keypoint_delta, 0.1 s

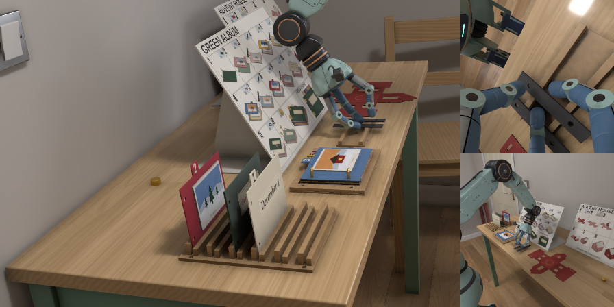R 239 469 1374, 53 82 -20, -77 57 28, 31, tips 0 -24 146, 20 12 147, -20 12 147. Base. Camera 503, -4 35 93, 99 11 0

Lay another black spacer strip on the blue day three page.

R498504495503497499496502502t500500500i500500500m500500500
